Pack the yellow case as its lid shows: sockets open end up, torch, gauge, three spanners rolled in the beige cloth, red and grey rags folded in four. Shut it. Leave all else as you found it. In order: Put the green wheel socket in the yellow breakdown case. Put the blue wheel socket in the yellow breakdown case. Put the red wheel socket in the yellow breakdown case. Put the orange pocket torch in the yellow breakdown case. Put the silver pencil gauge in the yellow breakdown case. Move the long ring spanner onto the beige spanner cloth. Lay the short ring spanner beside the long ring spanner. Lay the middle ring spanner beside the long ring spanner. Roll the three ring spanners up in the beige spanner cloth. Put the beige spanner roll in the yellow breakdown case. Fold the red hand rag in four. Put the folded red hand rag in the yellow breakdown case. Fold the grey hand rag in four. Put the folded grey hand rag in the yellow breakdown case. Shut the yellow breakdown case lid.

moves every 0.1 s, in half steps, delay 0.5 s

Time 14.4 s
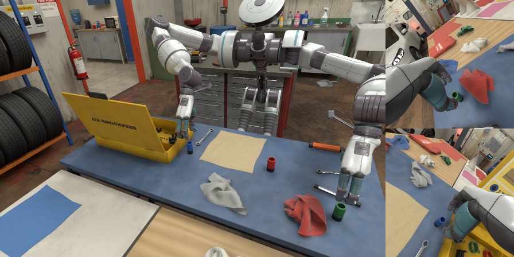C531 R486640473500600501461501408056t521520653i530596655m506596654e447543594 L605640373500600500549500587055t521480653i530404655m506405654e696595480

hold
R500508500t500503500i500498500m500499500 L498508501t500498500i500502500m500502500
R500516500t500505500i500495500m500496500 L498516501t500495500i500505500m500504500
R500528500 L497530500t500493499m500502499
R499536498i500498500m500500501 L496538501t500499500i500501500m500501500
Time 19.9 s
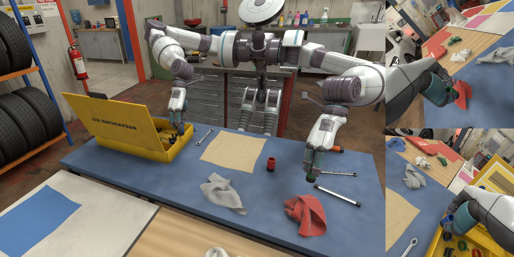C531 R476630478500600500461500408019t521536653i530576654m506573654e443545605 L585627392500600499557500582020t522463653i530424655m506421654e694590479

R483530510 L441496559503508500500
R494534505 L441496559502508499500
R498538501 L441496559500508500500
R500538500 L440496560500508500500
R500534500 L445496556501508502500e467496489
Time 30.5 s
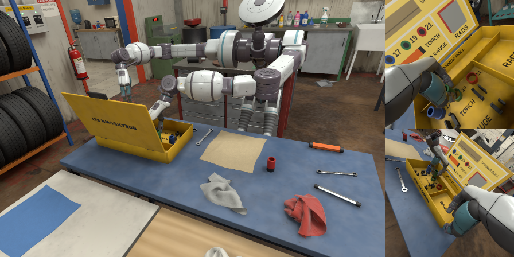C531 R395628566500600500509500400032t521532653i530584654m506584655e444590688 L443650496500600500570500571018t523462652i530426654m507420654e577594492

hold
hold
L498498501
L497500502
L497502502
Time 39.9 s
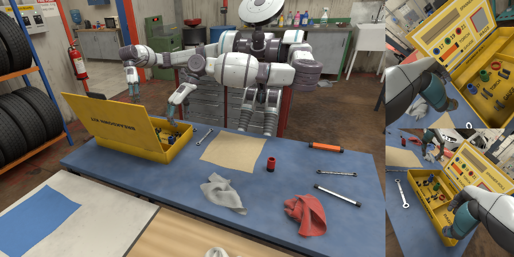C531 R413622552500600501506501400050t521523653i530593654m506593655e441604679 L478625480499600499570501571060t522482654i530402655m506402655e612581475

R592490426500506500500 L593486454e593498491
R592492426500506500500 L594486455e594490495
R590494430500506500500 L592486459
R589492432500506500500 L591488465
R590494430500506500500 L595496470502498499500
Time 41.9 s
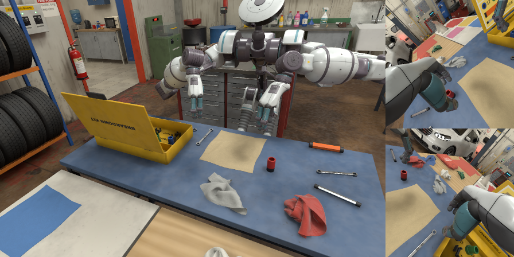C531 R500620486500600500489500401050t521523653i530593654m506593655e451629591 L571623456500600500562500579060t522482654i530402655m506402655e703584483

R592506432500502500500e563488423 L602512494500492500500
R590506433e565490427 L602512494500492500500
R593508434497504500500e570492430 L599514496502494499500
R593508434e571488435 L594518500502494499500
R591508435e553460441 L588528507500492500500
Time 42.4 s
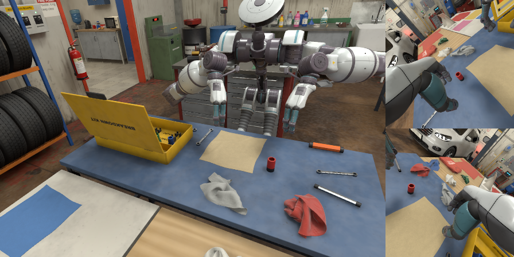C531 R526622467500600501486501401050t521523653i530593654m506593655e468629563 L599626454500600500556500583060t522482654i530402655m506402655e729585502

R586518438500502500500e532436449 L579542519500490500500
R575534444e532450459 L568552532499490498500
R566554451e540492470 L559562539499492498500
R557570460e544524479 L550564540500492500500
R546572468e539532489 L541556535500492500500
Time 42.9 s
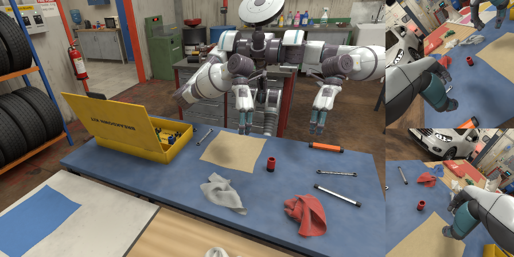C531 R547623451500600500484500401050t521523653i530593654m506593655e482627548 L622629453500600500552500586060t522482654i530402655m506402655e743584519

R531556477e526524495 L528536524500494500500
R518534487 L516522515
R506516495
R502504499 L501502502
hold
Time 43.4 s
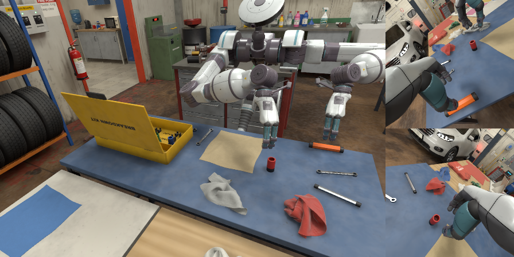C531 R567633437500600501483501401050t521523653i530593654m506593655e493620538 L639643461500600500545500590060t522482654i530402655m506402655e755583537

hold
R500502500t500501500i500499500m500499499 L503504498t500495500i500503500m500503500
R500508500 L509506496t500493500i500505500m500506500
R499514498m500499500 L517512492i500505500
R499520498 L523516488t500499500i500501500m500501500
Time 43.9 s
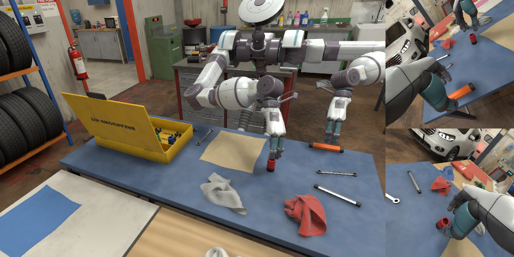C531 R571641434500600501483500401050t521523653i530593654m506593655e498623537 L643649464500600500542500591060t522482654i530402655m506402655e757582542

R499526498 L528520487t500496499i500503499m500502499
R500530500 L526522488t500499500i500502500m500502500
R499530498 L522526489t500498500m500502500
R499530498 L514528492t500494499i500504500m500503500
R499528498 L508532497t500501500i500501500m499500500
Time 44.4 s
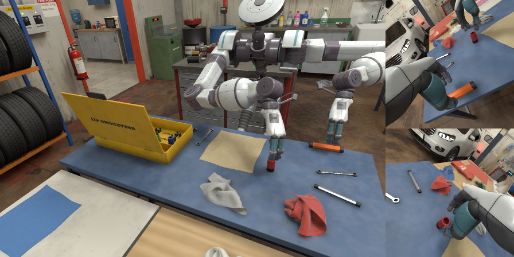C531 R571643433500600500483500401048t521524653i530592654m506592654e498624537 L646650463500600500542500591049t522476654i530406655m506407655e757582544

R500524500 L503532500m500499500
R500516500 L502526499m500499500
R499510498 L500516500i500499500
hold
L500502500
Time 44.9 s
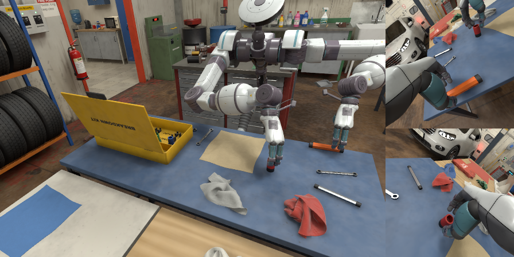C531 R571651433500600500483500401048t521524653i530592654m506592655e498628539 L651657460500600500542500591042t522472653i530410654m506409655e758581546

L500500500
hold
Rt500501500i500499500m500498500 Lt500498500i500501500m500502500
Rt500505500i500496500m500495500 Lt500495500i500504500m500505500
Rm500495500 Lt500495500m500505500
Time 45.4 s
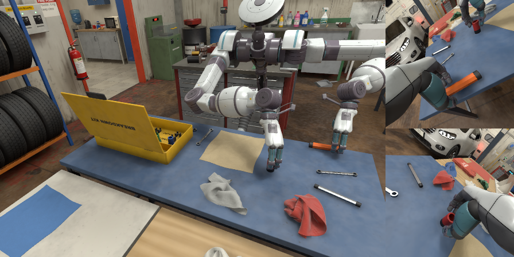C531 R571654433500600500483500401048t521524653i530592654m506592655e498630540 L651661460500600500542500591046t522475653i530409654m506408655e758581545

Rt500504500i500496500m500495500 Lt500495500i500504500m500505500
Rt500504500i500496500m500495500 Lt500496500i500504500m500505500
Ri500496500m500495500 Lt500496500i500504500m500505500
Rt500504500i500496500m500495500 Lt499496500i500504500m500505500
Rt500504500i500496500m500495500 Lt499496500i500504500m500505500
Rt500504500i500496500m500495500 Lt500496500i500504500m500505500
Rt500504500i500496500m500500499 Lt500496500i500504500m500505500
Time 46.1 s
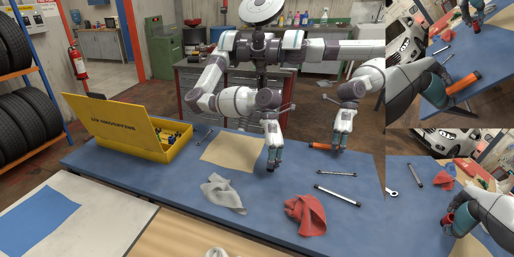C531 R571654433500600500483500401039t521529653i530588654m506587655e498630540 L651661460500600500542500591037t522470653i530413654m506414655e758581545

Rt500499500i500496500 Lt500499500i500504500m500501500
Rt500502499i500499500m500498499 Lt500500499i500505500
Rt501508498i500496499m500495499 Lt500496499i500501500m500502499
Rt501511498 Lt501488497i500504498m500505498
Rt501512497i500495498m500496499 Lt502482496i500507497m500506498
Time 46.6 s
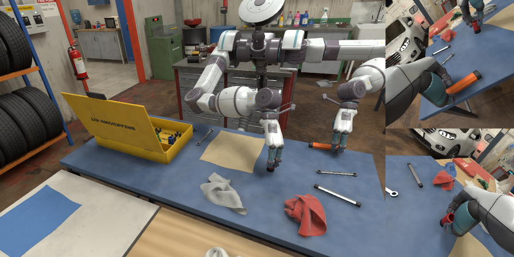C531 R571654433500600500483500401028t522533653i530582654m506580655e498630540 L651661460500600500542500591024t521464653i530419654m506421655e758581545

Ri500494498m500496499 Lt502482495i500509497m500506498
Rm500495499 Lt501487497i500507498
Lt500494499i500503500m500504499
Rt500510498 Lt500499500i500499500m500502499
hold
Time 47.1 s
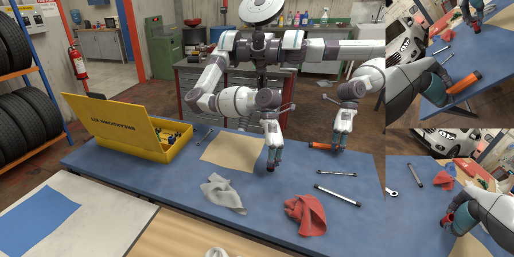C531 R571654433500600500483500401025t522534653i530580655m506579654e498630540 L651661460500600500542500591021t521464653i530422655m506423655e758581545

hold
hold
hold
R502502499
hold
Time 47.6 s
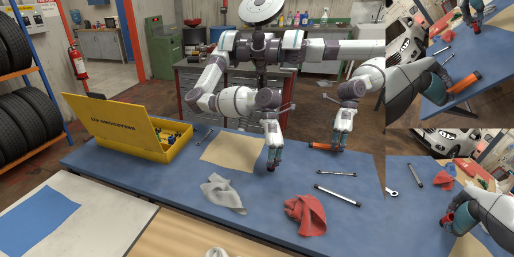C531 R571654433500600500483500401024t522535653i530580654m505579655e498630540 L651661460500600500542500591014t522459653i530424654m505425654e758581545

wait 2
Lt500499500m500501500
Lt500501500m500501500
Li500499500m500499500
Lt500501500
Lt500501500i500498500m500498500
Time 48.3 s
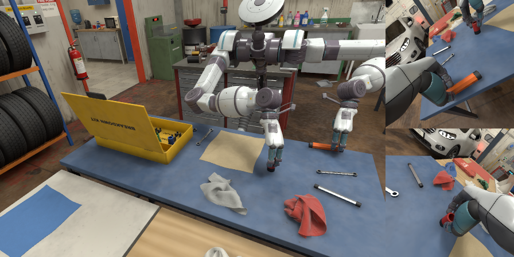C531 R571654433500600500483500401024t522535653i530580654m505579655e498630540 L651661460500600500542500591015t522460653i530424653m505425654e758581545

Lt500501500i500498500m500498500
Lt500506500i500494500m500494500
Lt500511500i500488501m500488500
Lt500514500i500487501m500487500
Lt500508501i500493501m500492501
Lm500498501
Rm501495498 Lt500499500i500502500
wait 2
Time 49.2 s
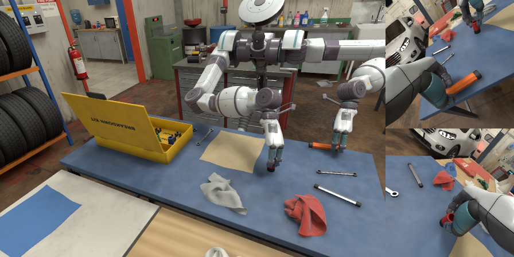C531 R571654433500600500483500401024t522535653i530580654m505578655e498630540 L651661460500600500542500591039t521471653i530412654m505413654e758581545

hold
L500502500
L500504500500498500500
L500508500
L500508500500498500500
L500508500
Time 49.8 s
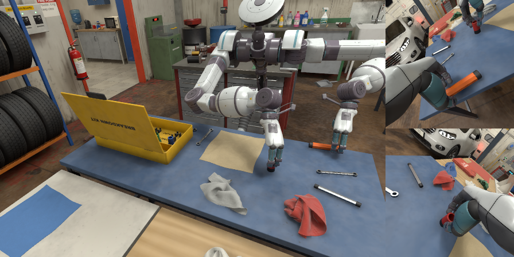C531 R571654433500600500483500401024t522535653i530580654m506578654e498630540 L651661460500600500542500591042t521473653i530411654m505411655e758581545

L499506498500498500500
hold
hold
hold
Lt500498500i500503500m500504500
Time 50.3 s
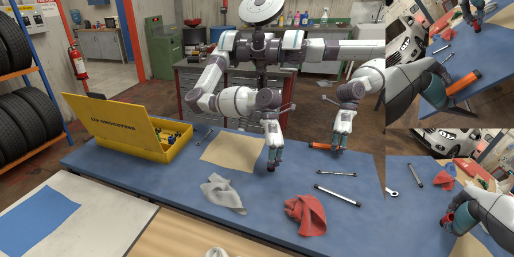C531 R571654433500600500483500401024t522535653i530580654m506578654e498630540 L651663460500600500541500591042t521473653i530411654m505411655e758581545

Lt500496500i500504500m500506500
Li500504500
Lt500496500i500504500m500506500
Lt500497500i500504500m500506500
Lt500497500i500504500m500506500
Lt500496500i500504500m500506500
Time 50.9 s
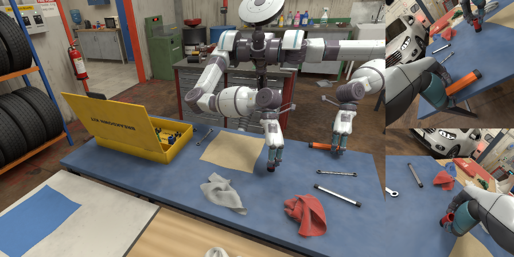C531 R571654433500600500483500401024t522535653i530580654m506578654e498630540 L651663460500600500540500591041t521473653i530411654m505411655e758582544

Li500504500m500506499
Lt499500500i500504500m500503499
Lt500501500i500504500m500500499
Li500505500
Lt500495499i500502499m501502499
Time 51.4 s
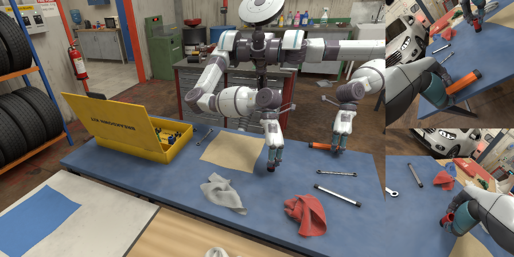C531 R571654433500600500483500401024t522535653i530580654m506578654e498630540 L651663460500600500540500591028t522468653i530418654m505421655e758582544

Lt501485497i500506498m501505499
Lt502476494i499511496m501507498
Lt502476493i499513495m500508497
Rm500494498 Lt502476493i499514495m500509497
Lt502477493i500515495
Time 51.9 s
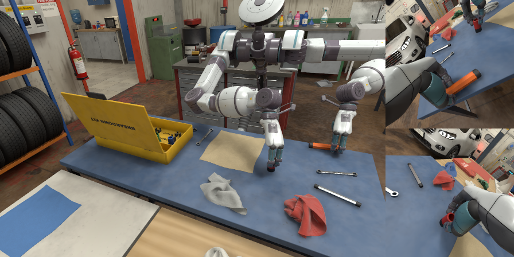C531 R571654433500600500483500401024t522535653i530580654m506578654e498630540 L651663460500600500540500591024t522468653i530423655m505424654e758582544

hold
hold
R497486500e495488496 L500498500
R496466501e492478493 L500496500
R494432502t500511497m501494497e493464488 L500488500
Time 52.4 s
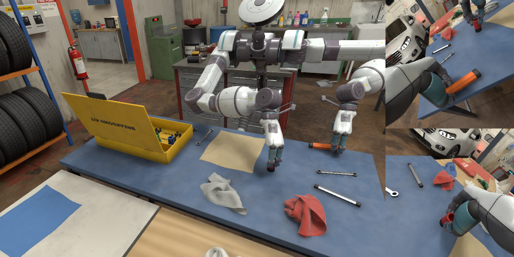C531 R571654433500600500483500401024t522535653i530580654m506578654e498630540 L651663460500600500540500591020t522465653i529424654m506425654e758582544

R494408505t499510498i499494499e494456485 L501482502
R489396508t500512497i499493498e489448486 L501478502
R478404514500502500500t500514497i499492498m500493497e484452492 L501476502
R454428522500504500500t500516496e467468509 L500474500
R431454531500506500500e450486527 L497472500
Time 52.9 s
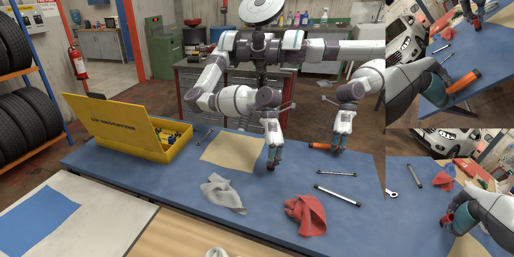C531 R570650433500600500483500401024t522535653i530580654m505578654e497626538 L651663460500600500540500591020t522465653i530424654m506425654e758582545

R412482543500506500500i500492498m501493497e435502543 L494468499e501506502
R401492548500506500500e428508554 L492462499
R395498550503506500500e427510559 L488452497
R397496549503508500500e428506561 L481442494
R397498549501508502500e431506564 L476434491
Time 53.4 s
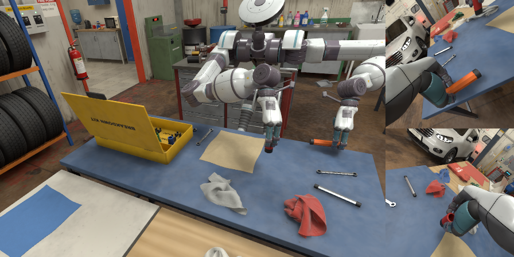C531 R564628437500600500482500402024t521535653i530580654m505578654e490617539 L652657460500600500540500591020t522465653i530424654m506425654e758581546

R397500549500508500500e434506569 L472432489
R396498548502508499500e436504572 L464436489
R395498550502508499500e439502573 L460444493i499514495m501510496
R397498549501506502500e442502573 L446458495502502499500
R397498549501506502500e446500575 L436468495
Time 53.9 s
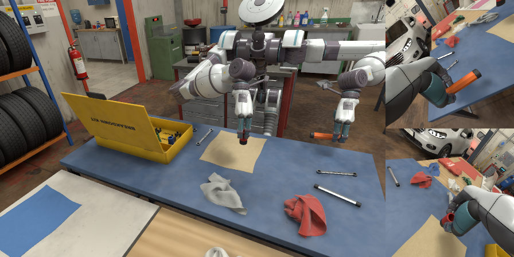C531 R539626449500600500475500403024t521535653i530579654m506578654e472619554 L648645459500600500540501591020t522465653i530424654m506425654e758582544

R396496548501508502500e448498578 L428482496500502500500
R395500550502508499500e452498580 L424488499500502500500
R397498549502508499500e455494581 L423492500500504500500
R397498549500508500500e458492581 L420490500
R397498549501506502500e461490581 L420492500500502500500
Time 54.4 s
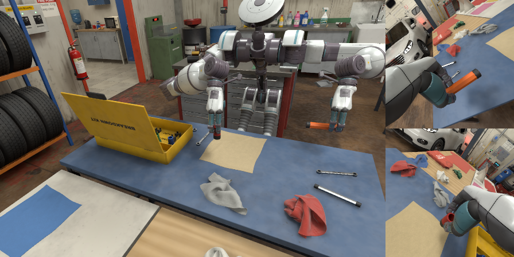C531 R512626462500600499470499405024t521535653i530579654m506578654e456620573 L637631457500600500541500591020t522465653i529424654m506425654e751583531

R398504551501506502500e465492583 L420494500500502500500
R397504549e468490584 L422492498500504500500
R397506549e472490586 L420492500
R397508549 L420490500
R397508549 L420490500498502501500
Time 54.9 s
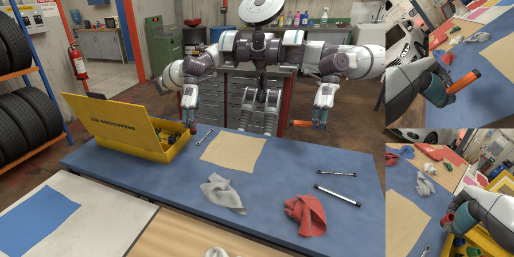C531 R485625474500600499463500407024t521535653i530579654m506578654e445619594 L618628457500600500543500590020t522465653i529424654m506425654e739584513

R397510549 L420494500498504501500
R397508549 L420492500
R397508549e486480575 L420492500501504502500
R401512548 L420492500e427492455
R412516543 L422492498500502500500
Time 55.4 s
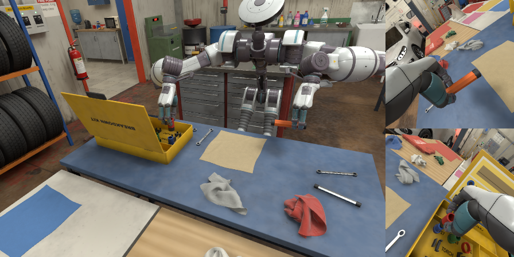C531 R462627486500600500461500408024t521535653i530579654m506578654e439617612 L599627457501600500545500589020t522465653i529424654m506425654e726585499

R429522535 L422490498498502501500
R457538522 L423494500
R480548510 L424492499498504501500
R495554504 L433492500e435494473
R498550501 L444494499e447492479
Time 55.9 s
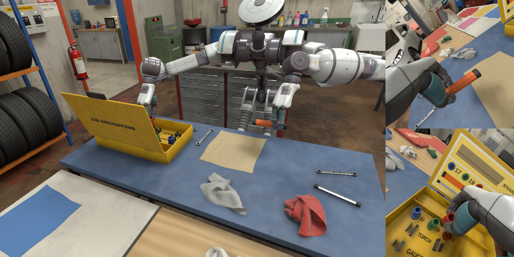C531 R433630500500600500461500408024t521535653i530579654m506578654e435612634 L577625456500600500547500588020t522465653i529424654m506425654e703584484

R501538502 L460494500
R503524500t502515496 L476494501
R501510502 L490496500
hold
R500498500
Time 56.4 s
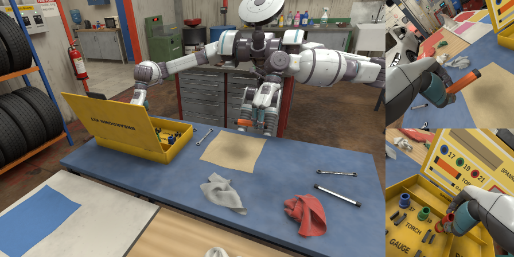C531 R425639504500600500461500408024t521535653i530579654m506578654e436614639 L559623456500600500549500587020t522465653i529424654m506425654e688584477

hold
hold
hold
R497498500
R496500501
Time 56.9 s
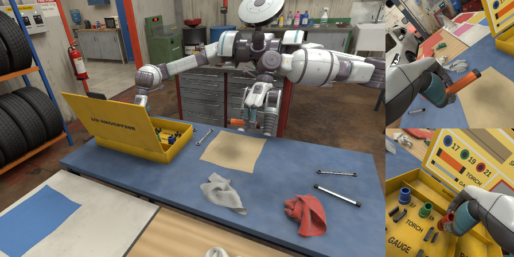C531 R425646504500600500461500408024t522535653i530580654m506578654e436616640 L553622456500600499549501587020t522465653i529424654m506425654e682584475

R496504501
R498510501
R500512500
R500510500
R500508500
hold
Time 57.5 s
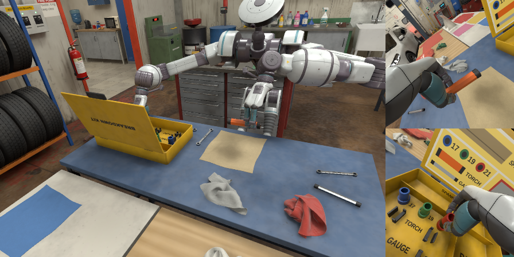C531 R424646504500600500461500408024t522535653i530580654m506578654e436616640 L553622456500600499549501587020t522465653i529424654m506425654e682584475

hold
hold
hold
Lt501477493i500513496m500510495
R500498500499500498500
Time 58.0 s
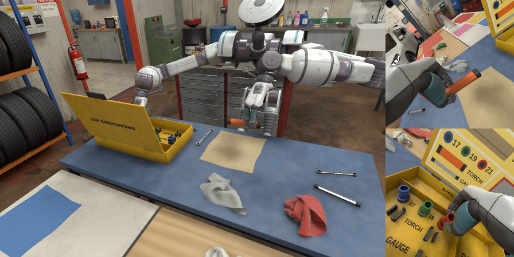C531 R424648504500600500461500408023t522535653i530580654m506578654e436617640 L553622456500600499549501587020t522465653i529424654m506425654e682584475

R501498502t500515496
hold
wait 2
R502502499
R500506500
R500510500
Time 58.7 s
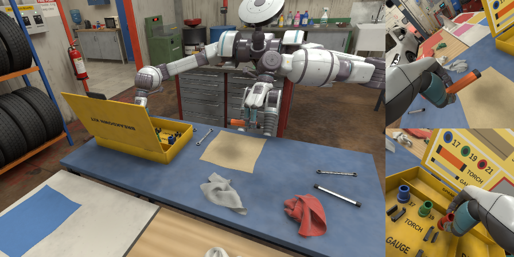C531 R424648504500600500461500408024t522535653i530580654m506578654e436617641 L553622456500600499549501587020t522465653i530424654m506425654e682584475

R500510500
R502508499
R500506500
hold
hold
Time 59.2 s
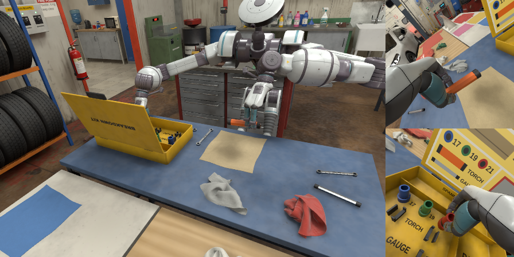C531 R424650504500600500461500408023t522535653i530580654m506578654e436617641 L553622456500600499549501587020t522465653i530424654m506425654e682584475

hold
R503500500t500508499i499496499m500496499
Rt501500500i500499500m500499500
R500500500t500499500i500501500m500501500
hold
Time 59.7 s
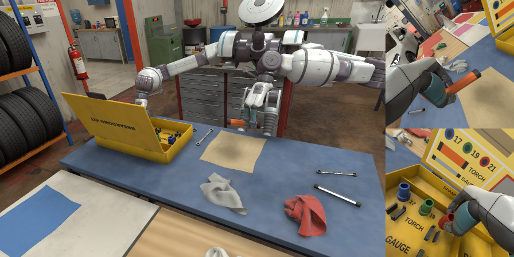C531 R424651504500600500461500408023t522535653i530580654m506578654e437617641 L553622456500600499549501587020t522465653i530424654m506425654e682584475

Rt500500499i500501500m500501500
Ri500501500m500501500
Rt500496500i500505500m500505500
Ri500504500
Rt500497500m500505499
Rm500503500
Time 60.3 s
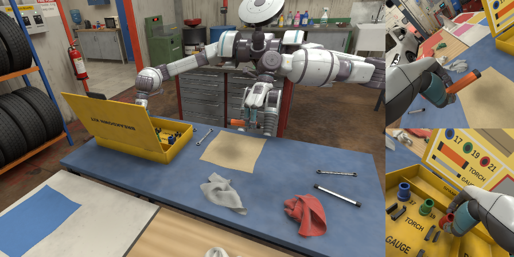C531 R424651504500600500461500408027t522533654i530581655m506579654e437618641 L553622456500600499549501587020t522465653i530424654m506425654e682584475

hold
Rt500501500
hold
hold
R500498500m500501501 L496500501
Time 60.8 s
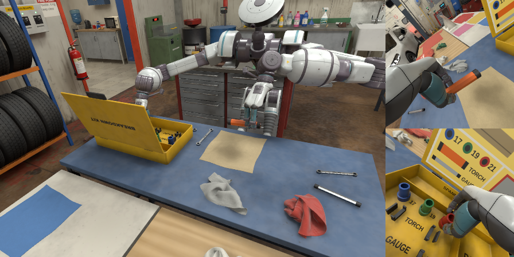C531 R424651504500600500461500408035t522529653i530585655m506584654e437618641 L553622456500600499549501587020t522465653i530424654m506425654e682584475

R500496500 L491500504t500477493i500513496
R500490500 L486500508502502499500
R500486500i500501500e498488497 L481500512
R500482500 L477498512500500500500
R500478500 L474498515
R500476500 L471500514
R498470501 L465500516
R497464502 L449504525498500501500
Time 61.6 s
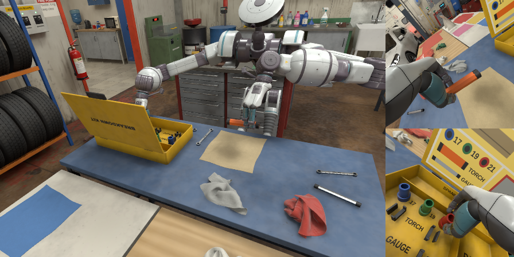C531 R424650504500600500461500408036t522530653i530585655m506587655e436617641 L551623457500600500550500587020t521465653i530424654m506425654e680584474

R494458505 L433506534497500502500e433498487
R490454507500498500500 L418508541495500504500e420496487
R487454512500496500500 L409508545495500504500e407498489
R485460516500490500500 L406512548494500502500e397504492
R479468523500486500500 L403510547492500503500e395504496
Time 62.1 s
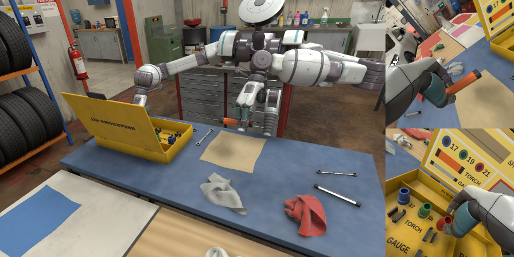C531 R424644504500600500461500408036t522530653i530586655m506587655e436615640 L545623461500600500550500587020t521465653i530424654m506425654e673584472

R479482528502482499500 L403510547494500505500e394504502
R477486532500480500500 L403508547494500505500e399502505
R478494534500478500500 L406510548494500505500e398502511
R476498535500478500500 L406512548492500503500e395504516
R476496535499478498500 L404510549e396502520
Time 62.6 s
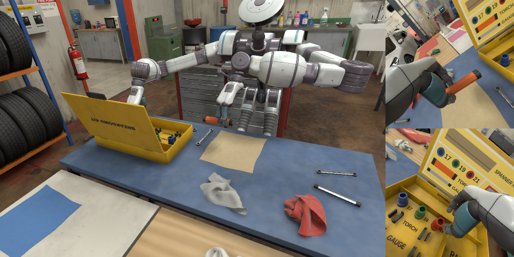C531 R422633506500600499464499407036t522530653i530586655m506587655e435611641 L524625471498600496550504587020t521465653i530424654m506425654e652583469

R476496535499478498500 L403512547495502504500e401504524
R476496535500478500500 L405510546494500505500e401504528
R476496535500478500500 L406510548494500505500e402504533
R476496535500476500500 L406510548494500505500e401504538
R475494533499476498500 L405508546494502505500e408502541
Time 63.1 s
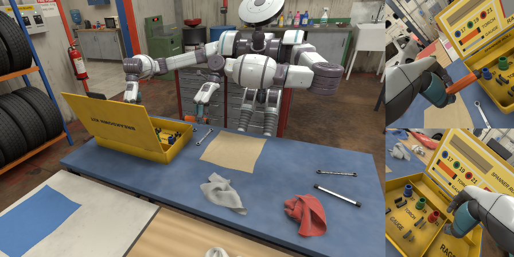C531 R416630514500600500482500402036t522530653i530586655m506587655e435607648 L500627482495599490549511586020t521465653i530424654m506425654e625584471

R475498533502478499500 L409512545494502505500e411504544
R476498535502478499500 L417516542494500505500e422508543
R478496534500478500500 L438526531e439514535
R476496535500478500500 L462534519497500502500e467518522
R478498534502478499500 L483544508e486524511
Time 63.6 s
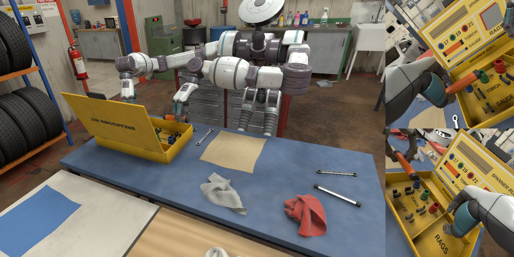C531 R409629524499600500504500400036t522530653i530586655m506587655e435604655 L472631496493599485549516586020t521465653i530424654m506425654e594585481

R478496531500476500500 L494546502e494524505
R478498531500478500500 L500554497
R478496531500478500500 L499550498
R480494530502482499500 L500548500
R483498525502484499500 L501546502
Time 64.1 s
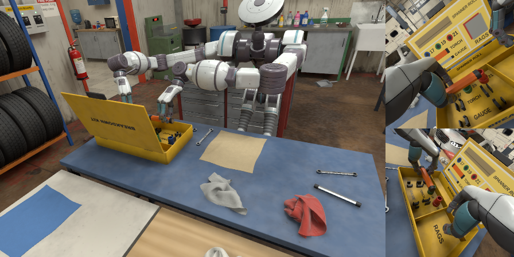C531 R404629532500600500522500402036t522530653i530586655m506587655e435603657 L456636503492598482549520585020t521465653i530424654m506425654e581588489

R489498516502490499500 L502534499
R494500509501494502500 L502522499e506526501
R498500504501496502500 L502508499
hold
hold
